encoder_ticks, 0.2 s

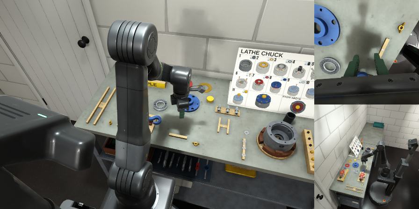R joints 3 30 104 0 47 -117, 451 -86 113, 0 1 -100, -91 -40 0, 35. Torso joints 502. Base. Camera -204 -214 921, 63 23 -75, 28 -96 -7
2085,2384,3231,2053,2578,713,35,502,0,0,2048

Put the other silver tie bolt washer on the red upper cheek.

2166,2412,3197,2046,2585,635,35,502,0,0,2048
